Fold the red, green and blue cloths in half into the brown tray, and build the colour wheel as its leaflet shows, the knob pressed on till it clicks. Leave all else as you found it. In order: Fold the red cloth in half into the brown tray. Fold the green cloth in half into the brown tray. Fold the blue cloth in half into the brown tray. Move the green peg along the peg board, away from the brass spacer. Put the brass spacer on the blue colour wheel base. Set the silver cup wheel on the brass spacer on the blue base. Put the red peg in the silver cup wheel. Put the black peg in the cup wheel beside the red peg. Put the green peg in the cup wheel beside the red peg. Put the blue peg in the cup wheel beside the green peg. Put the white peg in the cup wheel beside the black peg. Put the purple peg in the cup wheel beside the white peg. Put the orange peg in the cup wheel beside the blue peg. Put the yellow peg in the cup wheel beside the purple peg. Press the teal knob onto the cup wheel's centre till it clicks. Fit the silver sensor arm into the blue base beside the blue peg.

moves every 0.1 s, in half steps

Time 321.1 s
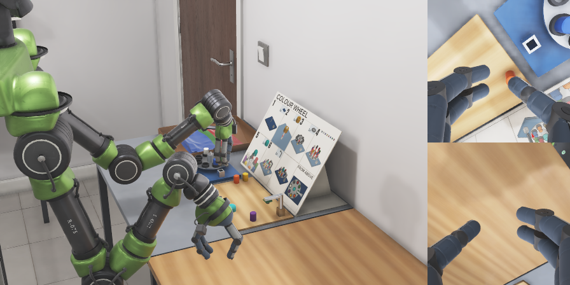C524 R502710557508600503405506532040t500471645i512527646m488528647e429724552 L508719708500600501536499593020t500519646i512482647m488483647e428703670

L528500409500492500500
L528502409498492500500
L528502409498492498500
L528504409500492500500
L528506409500492500500
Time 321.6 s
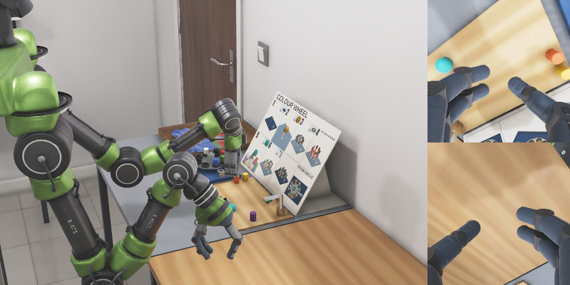C524 R502710557508600503405506532040t500471645i512527646m488528647e429724552 L515720689500600500530500595020t500519646i512482647m488483647e432701661

L528508409500492500500
L528510411500492498500
L528512411500492498500
L527514414500492500500
L525516414500492500500
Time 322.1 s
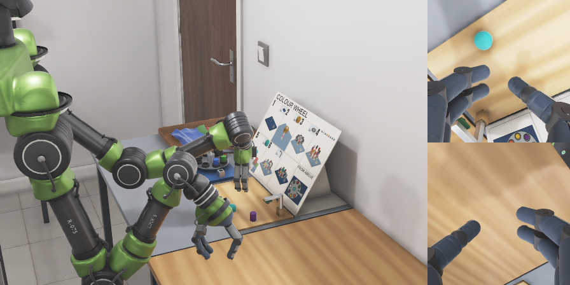C524 R502710557508600503405506532040t500471645i512527646m488528647e429724552 L522722669500600501524499597020t500519646i512482647m488483647e436697652

L525516416500494500500
L525520418500494500500
L524522422
L517526440500496498500
L512526457
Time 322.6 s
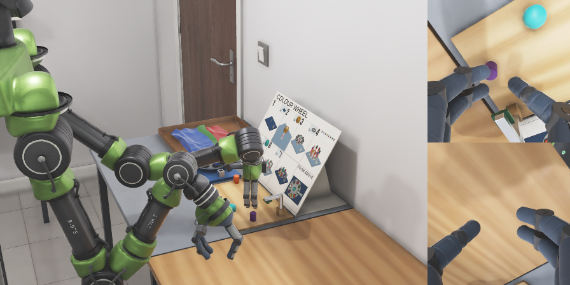C524 R502710557508600503405506532040t500471645i512527646m488528647e429724552 L528728651500600501519499598020t500519646i512482647m488483647e441691643

L504522479
L501516492498498500500
hold
L498502500
L498500500
hold
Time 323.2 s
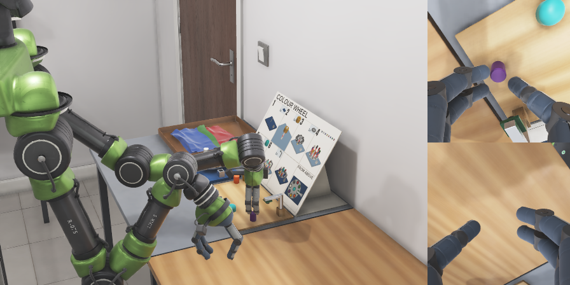C524 R502710557508600503405506532040t500471645i512527646m488528647e429724552 L529731649500600500518500598020t500519646i512482647m488483647e441691642

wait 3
L496498503
hold
L496498503
hold
hold
L496500503
L496502503
L497506505
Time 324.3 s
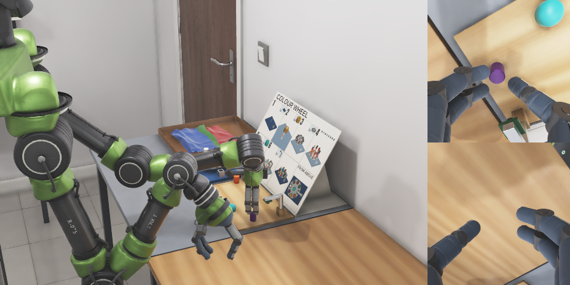C524 R502710557508600503405506532040t500471645i512527646m488528647e429724552 L528731649500600500518500598020t500519646i512482647m488483647e441691642

L499510504
L498512502
L498512502
L496512501
L496512501
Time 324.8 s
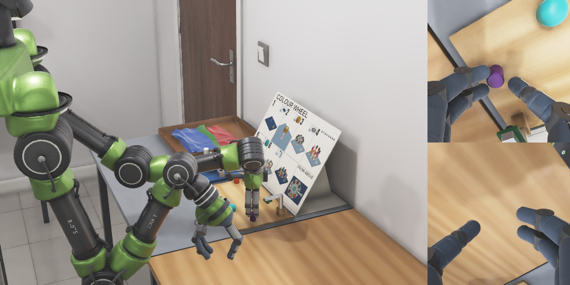C524 R502710557508600503405506532040t500471645i512527646m488528647e429724552 L529734650500600500518500598020t500519646i512482647m488483647e440691643

L496510501
L498508500500502498500
hold
hold
L498498502500500500500
hold
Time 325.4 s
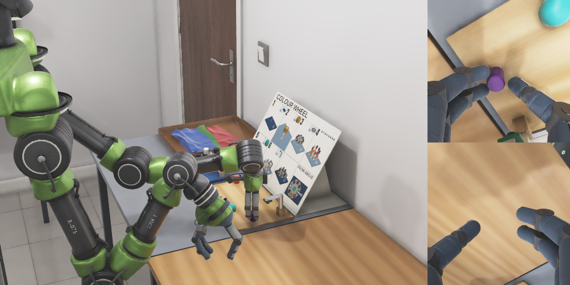C524 R502710557508600503405506532040t500471645i512527646m488528647e429724552 L529736649501600500519500598020t500519646i512482647m488483647e440692643

hold
hold
Lt500494500i500506500m500506500
hold
Lt500494500m500506500
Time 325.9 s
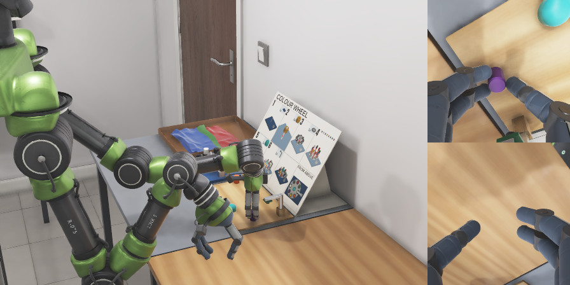C524 R502710557508600503405506532040t500471645i512527646m488528647e429724552 L529736650500600500519500598016t500517646i512484647m488484647e440692643

Lt500498499i500502499m500502499
Lt500495497i500504498m500504498
Lt500493497i500505498m500505498
hold
Li500505498
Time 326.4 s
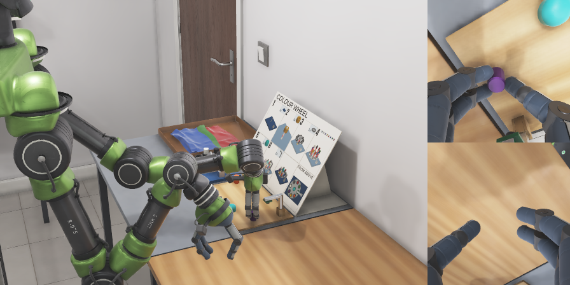C524 R502710557508600503405506532040t500471645i512527646m488528647e429724552 L529736650500600500519500598011t500514645i512485647m488487647e440692643

hold
Lm500505498
hold
hold
L496492501
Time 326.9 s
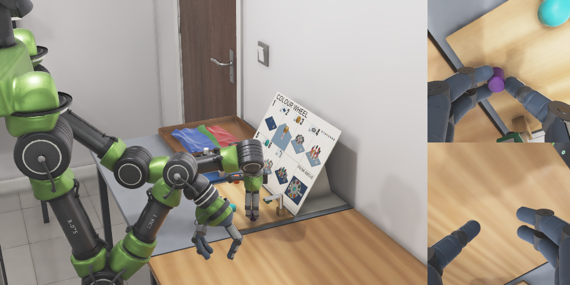C524 R502710557508600503405506532040t500471645i512527646m488528647e429724552 L529736650500600500519500598011t500514646i512485647m488487647e440692643

L496486501
L498472500
L498458500
L495438505
L492424514500498500500
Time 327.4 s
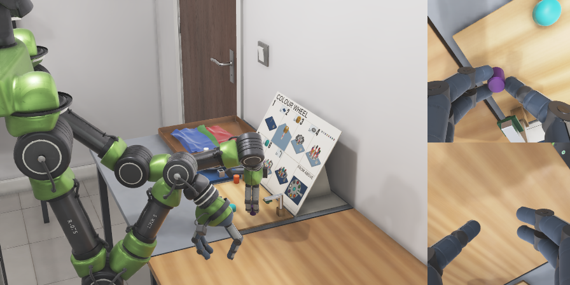C524 R502710557508600503405506532040t500471645i512527646m488528647e429724552 L528729650500600500519500598011t500514646i512486647m488487647e441691643

L487422527500496500500
L481430540
L475454553500496500500
L471476562500496500500
L467490573500496500500
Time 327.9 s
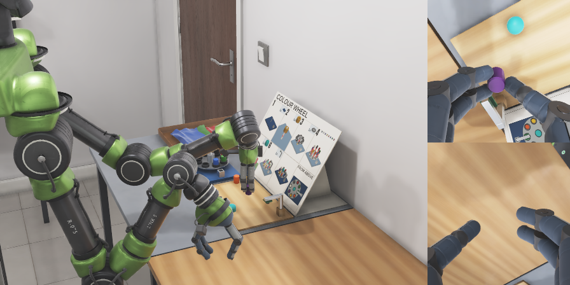C524 R502710557508600503405506532040t500471645i512527646m488528647e429724552 L525716658501600500516500599011t500514646i512486647m488487647e441692646

L462496582500496502500
L460496589500496502500
L457498596
L456498600500496500500
L454498602500496500500
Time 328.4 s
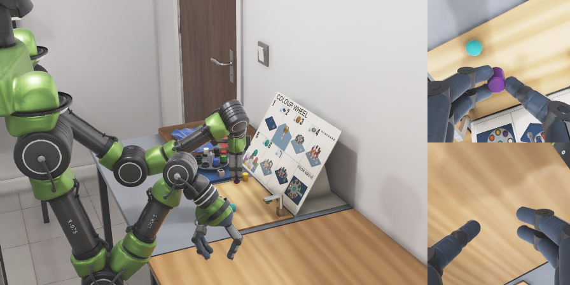C524 R502710557508600503405506532040t500471645i512527646m488528647e429724552 L516716678500600500514500599011t500514646i512486647m488487647e436697656

L454498602500496500500
L454498600500496500500
L455498598
L457498596502496500500
L458500593
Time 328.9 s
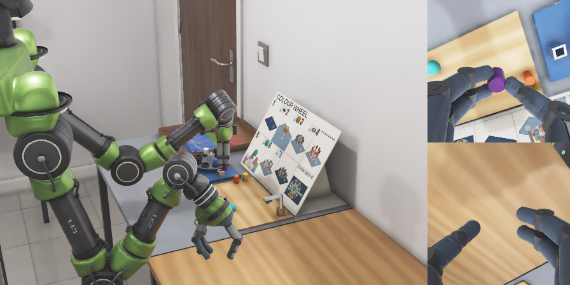C524 R502710557508600503405506532040t500471645i512527646m488528647e429724552 L507716699500600500511500599011t500514646i512486647m488487647e430701666

L458500591502496500500
L458500591
L458502593500496502500
L458502593500496500500
L458502591500496500500
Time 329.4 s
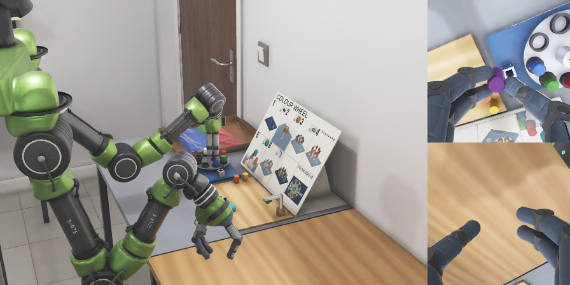C524 R502710557508600503405506532040t500471645i512527646m488528647e429724552 L498716719500600500508500600011t500514646i512486647m488487647e426703675

L458502589502496500500
L459504587
L461504587502496500500
L463506584500496500500
L464516580
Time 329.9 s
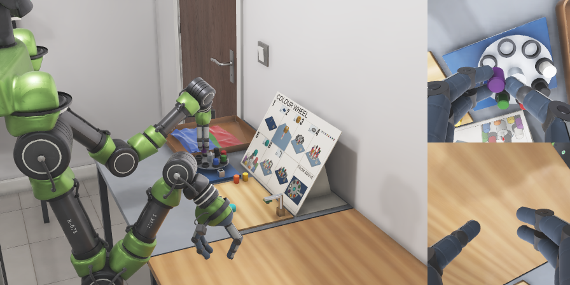C524 R502710557508600503405506532040t500471645i512527646m488528647e429724552 L489717739500600501505499600011t500514646i512486647m488487647e422703683

L465526574500498500500
L472532556
L482534534
L491528516
L497522505
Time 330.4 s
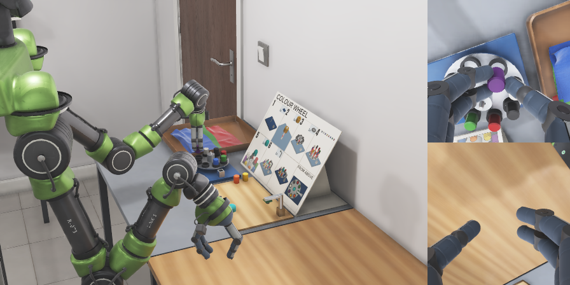C524 R502710557508600503405506532040t500471645i512527646m488528647e429724552 L484724750500600500505500600011t500514646i512486647m488487647e418704687

hold
hold
hold
L498498498
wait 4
L499498496
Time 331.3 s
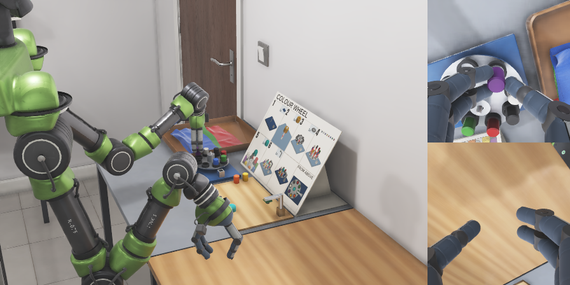C524 R502710557508600503405506532040t500471645i512527646m488528647e429724552 L484726750500600500504500600011t500514646i512486647m488487647e418704687

hold
hold
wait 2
L498500500
hold
L500502500
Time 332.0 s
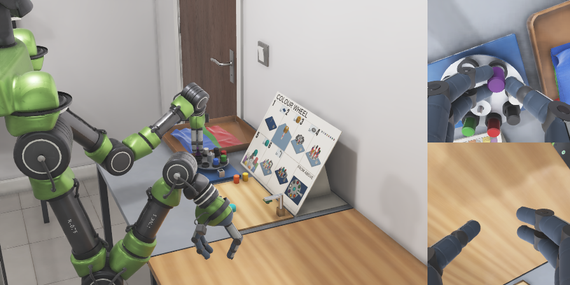C524 R502710557508600503405506532040t500471645i512527646m488528647e429724552 L484726750500600500504500600011t500514646i512486647m488487647e418704687

L500504500
L500504500
L500506500
L498508500
L498508500
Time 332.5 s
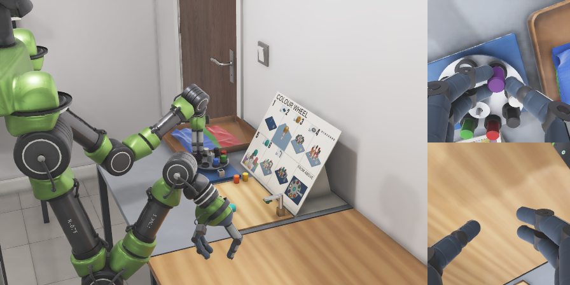C524 R502710557508600503405506532040t500471645i512527646m488528647e429724552 L484728750500600500505500600011t500514646i512486647m488487647e418704687

L498508498
L498508498
hold
hold
L500500498
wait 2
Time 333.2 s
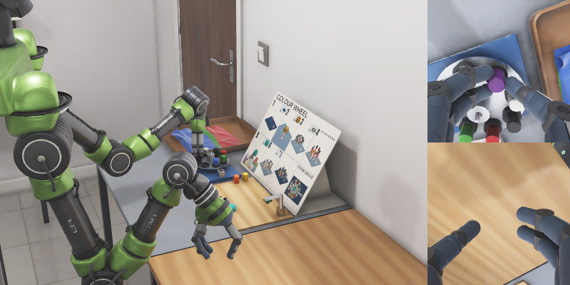C524 R502710557508600503405506532040t500471645i512527646m488528647e429724552 L484729750500600500504500600011t500514646i512486647m488487647e417705686

hold
Lt500496499m500504499
L498498500t500499500i500502500m500501500
Lt500501500i500499500m500499500
Lt500502500i500498500m500498500
Lt500503500i500496500m500496500
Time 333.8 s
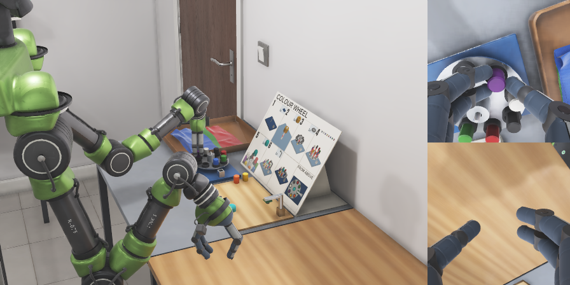C524 R502710557508600503405506532040t500471645i512527646m488528647e429724552 L484729750500600500504500600014t500516646i512484647m488486647e417705686

hold
hold
Lt500501500i500500499
Li500501500
Li500501500
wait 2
L498492498
L498484498
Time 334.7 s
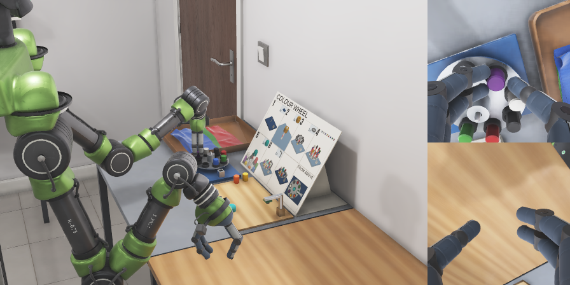C524 R502710557508600503405506532040t500471645i512527646m488528647e429724552 L484729750500600500504500600019t500518646i512482647m488482647e417705686

L498472498
L499464496
L510458486
L522456474
L537464457500498500500
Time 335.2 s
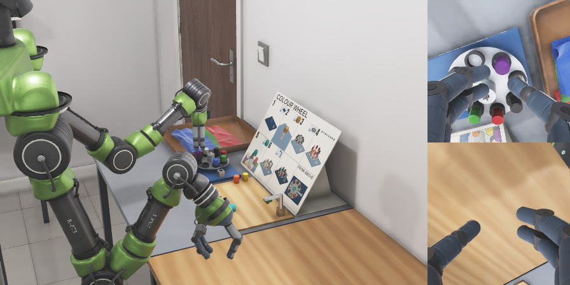C524 R502710557508600503405507532040t500471645i512527646m488528647e429724552 L487721748500600501504499600019t500518646i512482647m488482647e420703687

L546478443
L553488435500498500500
L557492432500498500500
L557496432
L555500433500498500500
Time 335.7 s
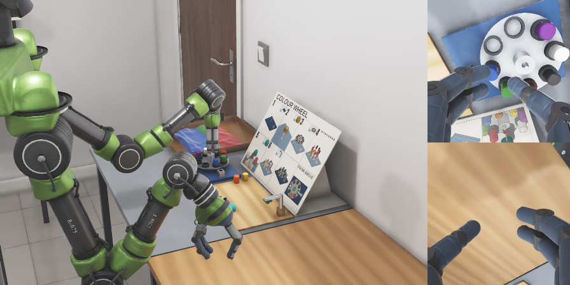C524 R502710557508600503405506532040t500471645i512527646m488528647e429724552 L499719734500600501503499600019t500518646i512482647m488482647e427699682

L553508435
L553516435500498498500
L553524435
L553528437500498498500
L551532438
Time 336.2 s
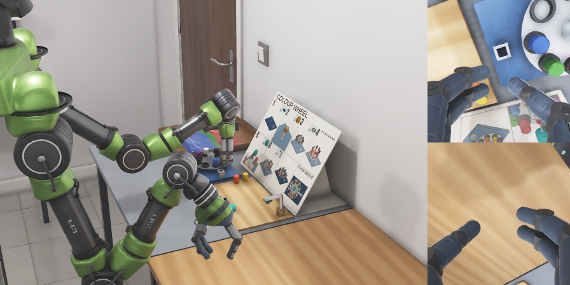C524 R502710557508600503405506532040t500471645i512527646m488528647e429724552 L511724720500600501501499600019t500518646i512482647m488482647e433696676

L548530442
L538528454
L525524469
L511522484
L503516493
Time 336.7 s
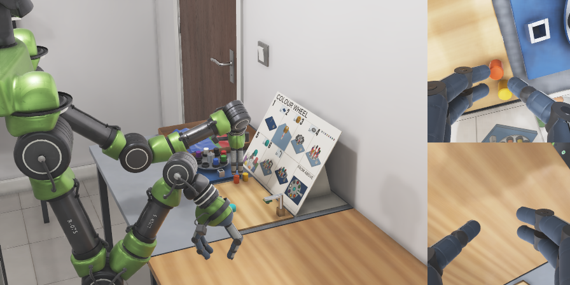C524 R502710557508600503405506532040t500471645i512527646m488528647e429724552 L518730712500600501501499600019t500518646i512482647m488482647e437694671

hold
hold
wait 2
L498500498
L498502500498500500500
L498504500
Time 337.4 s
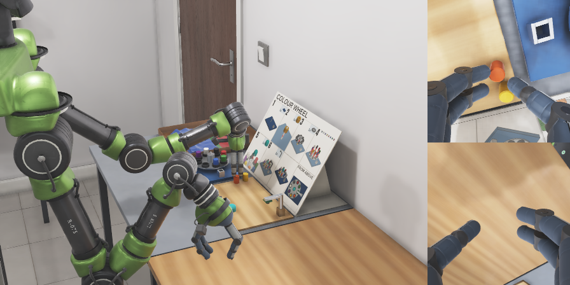C524 R502710557508600503405506532040t500471645i512527646m488528647e429724552 L518731712500600500501500600019t500518646i512482647m488482647e436694671

L496508501498498502500
L496510499
L496512499
L498512500
L498512500
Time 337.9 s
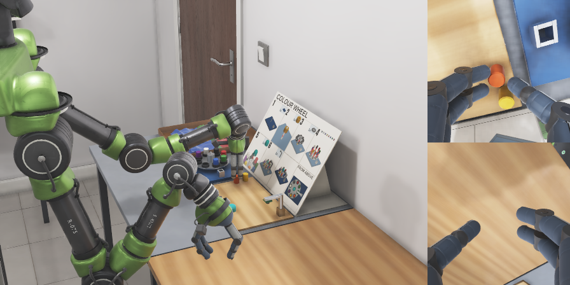C524 R502710557508600503405506532040t500471645i512527646m488528647e429724552 L518734712499600500500500600019t500518646i512482647m488482647e436694671

L498512500
L498510500
L498508500
hold
hold
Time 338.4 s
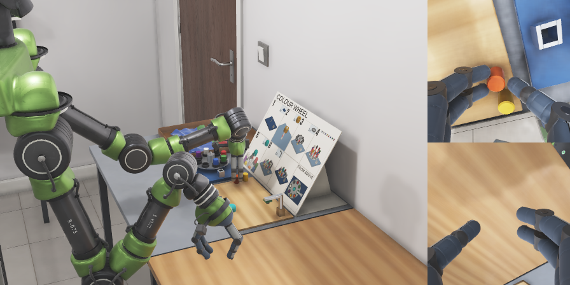C524 R502710557508600503405506532040t500471645i512527646m488528647e429724552 L518736712499600500500500600019t500518646i512482647m488482647e436694671

L498500498
hold
hold
Lt500497500i500502500m500503500
Lt500494500i500506500m500506500
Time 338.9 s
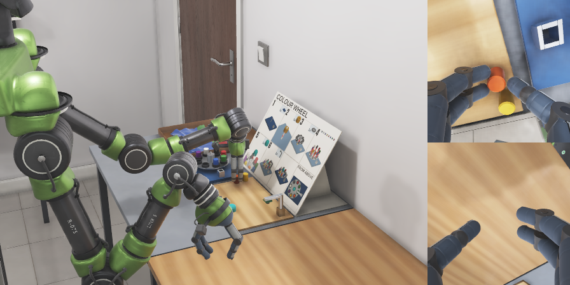C524 R502710557508600503405506532040t500471645i512527646m488528647e429724552 L518736712499600500500500600017t500517646i512483647m488483647e436694671

Lt500494500
Lt500494499i500506499m500506499
Lt500497499i500503499m500503499
Lt500494497i500505498m500505498
Lt500493497
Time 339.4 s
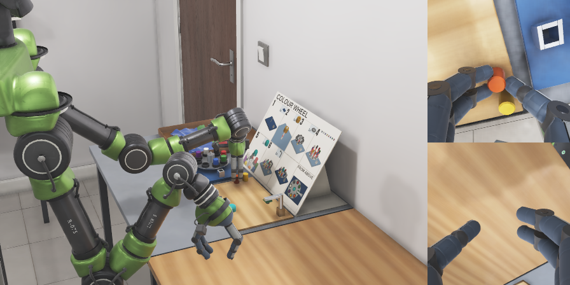C524 R502710557508600503405506532040t500471645i512527646m488528647e429724552 L518736712499600500500500600011t500514646i512485647m488487647e436694671

hold
hold
Li500506498
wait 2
L498492500
L498484500
L498468500
L496454501
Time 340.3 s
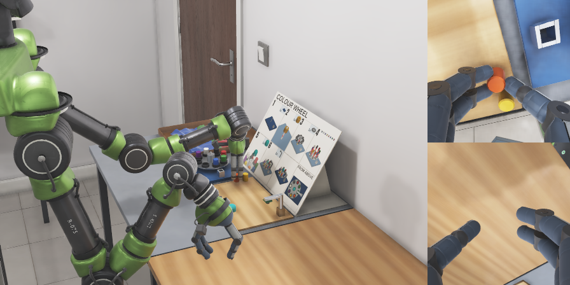C524 R502710557508600503405506532040t500471645i512527646m488528647e429724552 L518734712499600500500500600011t500514646i512485647m488487647e436694671

L491436506
L482424512
L470428524
L456442535500498500500
L440466548498496500500
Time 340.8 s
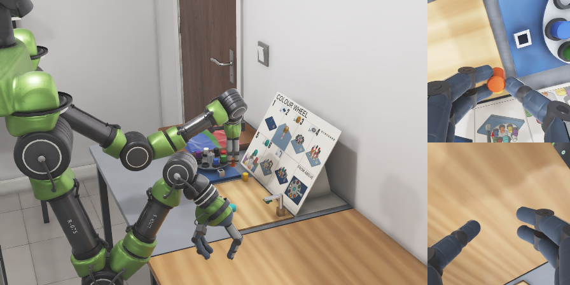C524 R502710557508600503405506532040t500471645i512527646m488528647e429724552 L515721715500600500500500600011t500514646i512485647m488487647e436693674

L429482556498496500500
L424494559498496500500
L424500559498496500500
L425512557498496500500
L431522556
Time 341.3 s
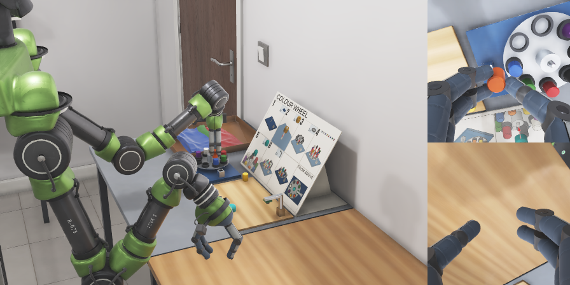C524 R502710557508600503405506532040t500471645i512527646m488528647e429724552 L499718727500600498497502600011t500514646i512485647m488487647e428700679

L447532542500498500500
L464534527
L482530512
L493522503
L498512500
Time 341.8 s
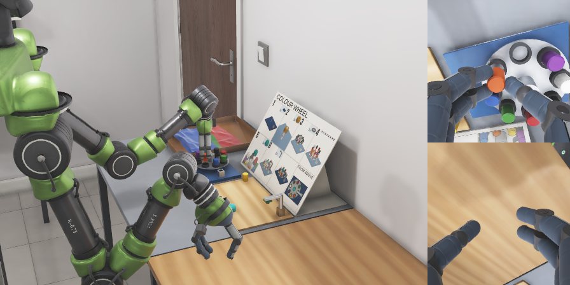C524 R502710557508600503405506532040t500471645i512527646m488528647e429724552 L490725734500600498496502600011t500514646i512485647m488487647e421704681

hold
hold
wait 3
L498500498
L498504498
L500506498
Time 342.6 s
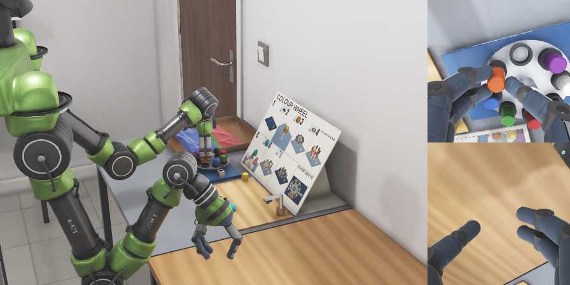C524 R502710557508600503405506532040t500471645i512527646m488528647e429724552 L490726734500600498496502600011t500514646i512485647m488487647e421705680

L500506498
L500508498498500498500
L498508500
L498508500
L498508500500500500500
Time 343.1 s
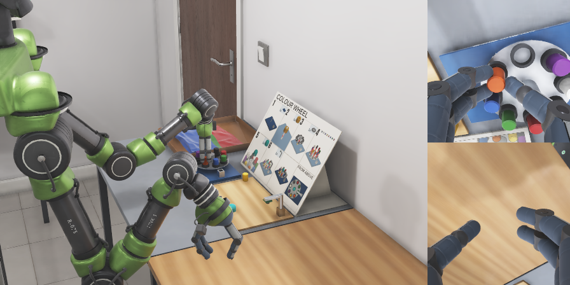C524 R502710557508600503405506532040t500471645i512527646m488528647e429724552 L491728734501600497496503600011t500514646i512485647m488487647e421705680

L498508498
hold
L498502498
hold
hold
L500498500
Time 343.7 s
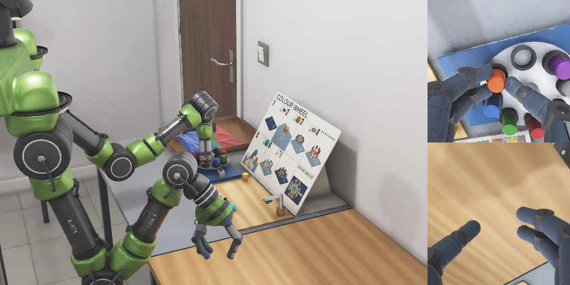C524 R502710557508600503405506532040t500471645i512527646m488528647e429724552 L491729734500600497496503600011t500514646i512485647m488487647e420705680

hold
hold
Lt500496499i500505498m500503499
Lt500499499i500502499m500501499
Lt500501500i500499500m500499500
